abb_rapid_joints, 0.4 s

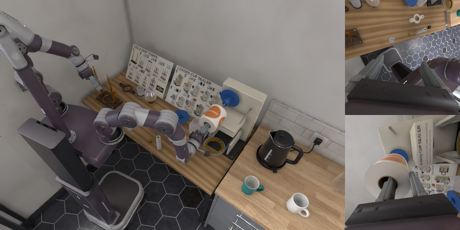R joints 78 58 20 91 -65 -88 -80, 359 -612 309, 98 -22 4, 4 0 -100, 38. L joints -12 -10 4 140 36 43 129, 279 45 438, 6 -43 -90, -62 -73 30, 94. Torso joints 917. Base. Camera -413 -777 1352, 57 28 -77, 44 -90 -1
T_ROB_R: MoveAbsJ [77.7,58.0,20.2,91.1,-65.3,-87.7,-79.9], vmax, fine, tool0;
T_ROB_R: g_MoveTo 38.5;
T_ROB_L: MoveAbsJ [-12.3,-10.3,3.7,139.6,36.4,43.5,128.9], vmax, fine, tool0;
T_ROB_L: g_MoveTo 94.0;
Set_torso [916.9];
Set_base [0.0,0.0,0.0];

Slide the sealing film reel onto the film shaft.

T_ROB_R: MoveAbsJ [70.5,61.0,18.0,85.3,-58.4,-85.0,-76.5], vmax, fine, tool0;
T_ROB_R: g_MoveTo 24.9;
T_ROB_L: MoveAbsJ [-12.2,-10.4,3.7,139.7,36.4,43.5,128.8], vmax, fine, tool0;
